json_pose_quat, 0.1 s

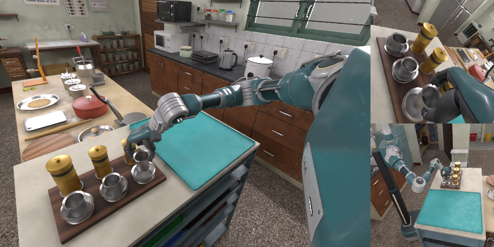R 511 -103 123, 0 1 -100, 97 26 1, 41, tips 15 17 124, 24 73 125, 6 72 125, -10 42 56, -22 42 51. Base. Camera 207 234 559, 33 -76 -56, -90 -43 5
{"arm": {"position": [0.511, -0.103, 0.123], "rotation": [0.003, -0.608, -0.794, -0.007], "gripper": 0.041, "thumb": [0.015, 0.017, 0.124], "index": [0.024, 0.073, 0.125], "middle": [0.006, 0.072, 0.125], "ring": [-0.010, 0.042, 0.056], "little": [-0.022, 0.042, 0.051]}, "base": [0.000, 0.000, 0.000]}

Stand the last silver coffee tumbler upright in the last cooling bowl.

{"arm": {"position": [0.513, -0.105, 0.112], "rotation": [-0.007, -0.608, -0.793, -0.024], "gripper": 0.026, "thumb": [0.016, 0.028, 0.122], "index": [0.024, 0.066, 0.124], "middle": [0.006, 0.068, 0.124], "ring": [-0.011, 0.042, 0.057]}}
